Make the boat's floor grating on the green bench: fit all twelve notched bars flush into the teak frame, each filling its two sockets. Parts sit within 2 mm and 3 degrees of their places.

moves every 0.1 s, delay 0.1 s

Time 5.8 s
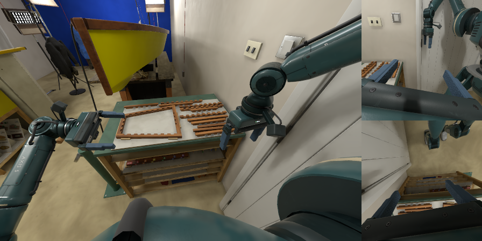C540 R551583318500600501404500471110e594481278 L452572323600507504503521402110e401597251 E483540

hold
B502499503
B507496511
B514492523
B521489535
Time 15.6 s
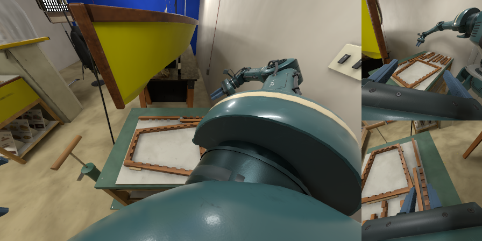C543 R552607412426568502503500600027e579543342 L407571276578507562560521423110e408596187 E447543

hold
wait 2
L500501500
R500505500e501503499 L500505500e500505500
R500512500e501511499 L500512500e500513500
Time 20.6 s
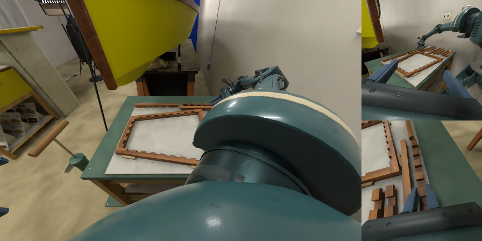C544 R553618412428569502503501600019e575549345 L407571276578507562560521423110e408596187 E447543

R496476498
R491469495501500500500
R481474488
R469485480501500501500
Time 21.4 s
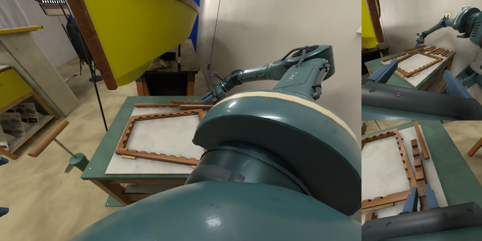C544 R534606400428569504503497600019e587532334 L407571276578506562560521423110e408596187 E447543

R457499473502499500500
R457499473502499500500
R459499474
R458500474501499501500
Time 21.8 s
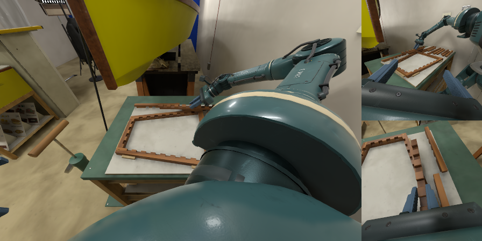C544 R515606389428569505502494600019e589528332 L407571276578507562560521423110e408596187 E447543

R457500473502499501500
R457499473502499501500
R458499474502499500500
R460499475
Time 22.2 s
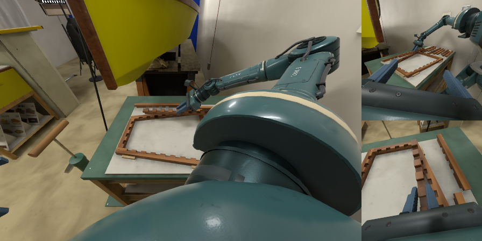C544 R497606378427568506500492600019e587528334 L407571276578507562560521423110e408596187 E447543

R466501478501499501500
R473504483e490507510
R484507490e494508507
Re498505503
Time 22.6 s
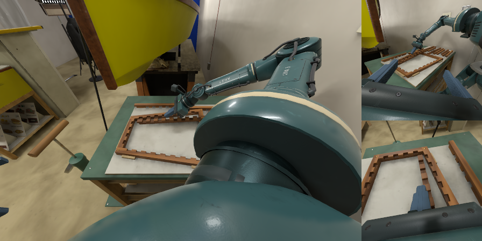C544 R483607369427568506499490599000e582529339 L407571276578507562560521423110e408596187 E447543

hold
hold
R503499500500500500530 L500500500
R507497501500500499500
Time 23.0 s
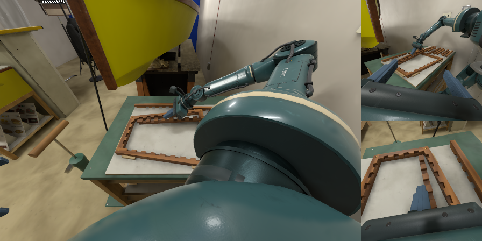C544 R483608369427568506500490600000e581530340 L407571276578507562560521423110e408596187 E447543

R517495503500500498500
R525496504501500497500
R531497505501500496500
R533500505501499496500
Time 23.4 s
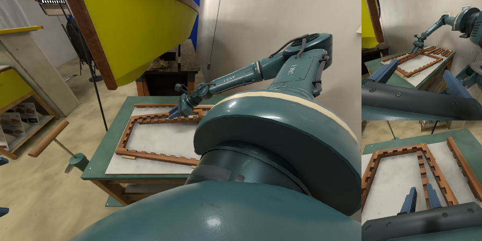C544 R491606370429570507499489599029e584527337 L407571276578506562560521423110e408596187 E447543

R533501506501499496500
R532501505500500496500
R528501504500500497500
R521501503500500498500
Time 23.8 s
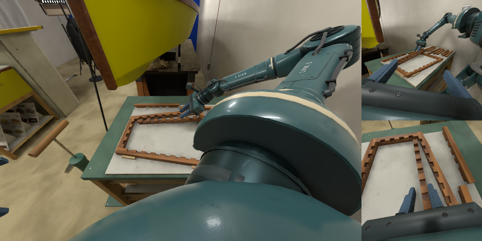C544 R505606372433574507498489599030e589522330 L407571276578506562560521423110e408596187 E447543

R511501502500500498500
R504500501
hold
hold
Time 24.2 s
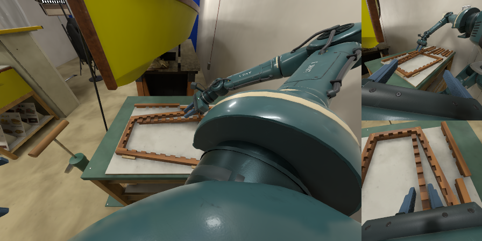C544 R509606373435575507498489599030e590521328 L407571276578506562560521423110e408596187 E447543

hold
R500499500
R500497500
R500494500498500501500
R501493501497500501500
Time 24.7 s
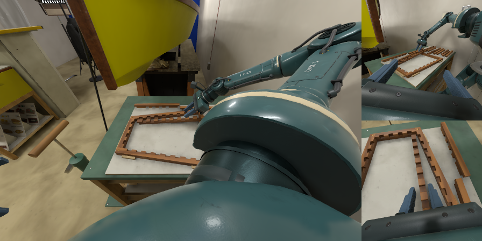C544 R509606373434575507498489599030e590521328 L407571276578507562560521423110e408596187 E447543

R501495501496500501500
R501498501496500501500
R500499501496500501500
R500500501496500501500
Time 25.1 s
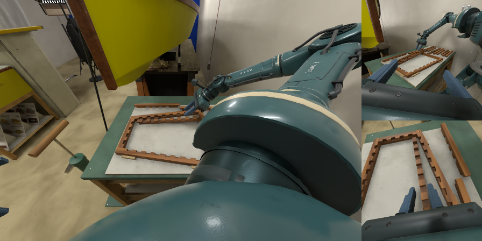C544 R510604373433574503498495600030e591521327 L407571276578507562560521423110e408596187 E447543

R500500501497500501500
R501500501498500501500
hold
hold
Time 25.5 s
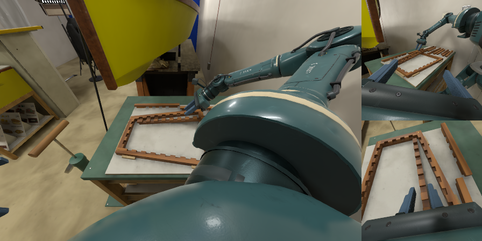C544 R510604374432573500498499600030e591522328 L407571276578507562560521423110e408596187 E447543

hold
R497501499
R493501499
R485501500499500500500
R479501500
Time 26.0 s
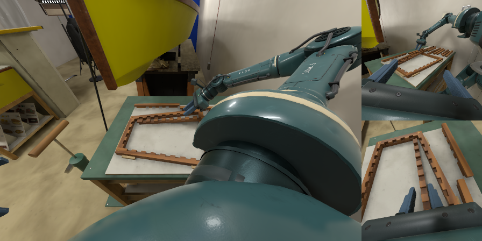C544 R508604374432574500498499600030e590523329 L407571276578507562560521423110e408596187 E447543

R479501500
R482501499
R489501499
hold
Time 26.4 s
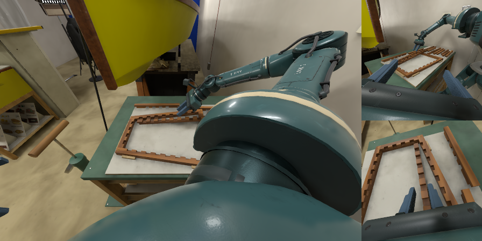C544 R500605373432574499498500600030e587525333 L407571276578507562560521423110e408596187 E447543

hold
hold
R497501500
R493503500
R486506500
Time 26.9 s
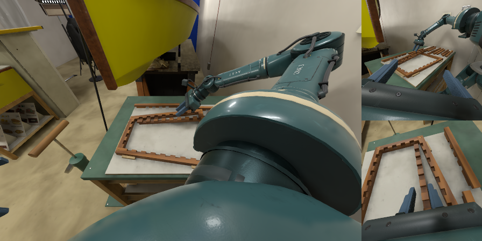C544 R498605373432574499498499600030e586525334 L407571276578507562560521423110e408596187 E447543

R480509501
R479509501500500501500
R482508500
R490504499
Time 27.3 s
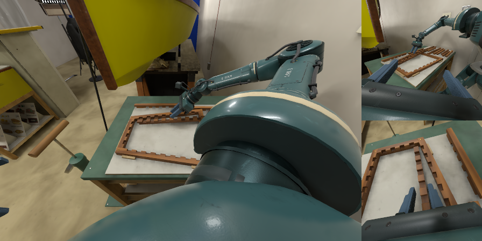C544 R490609374432573499498500600030e582531339 L407571276578507562560521423110e408596187 E447543

R496501500
hold
hold
hold
R500502500
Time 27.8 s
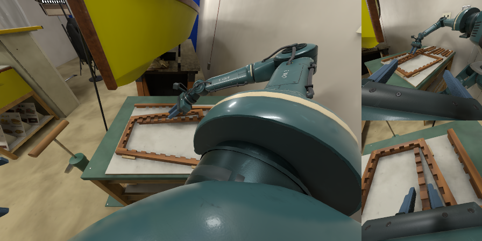C544 R489609374432573499498500600030e582532339 L407571276578507562560521423110e408596187 E447543

R501504500
R501508500500500499500
R501512500
R501514500
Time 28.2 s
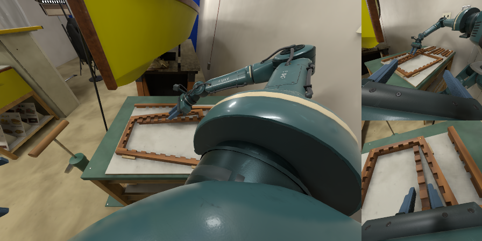C544 R489612374432573499498500600030e582533340 L407571276578507562560521423110e408596187 E447543

R501513500
R500508500
hold
hold
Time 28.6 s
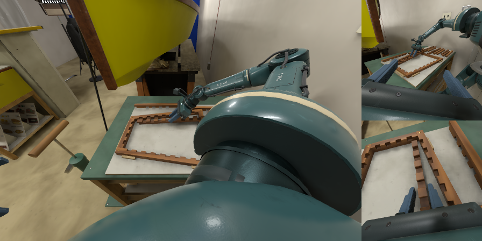C544 R489616374432574499498500600030e581535341 L407571276578507562560521423110e408596187 E447543

R500500500501500500470
hold
hold
hold
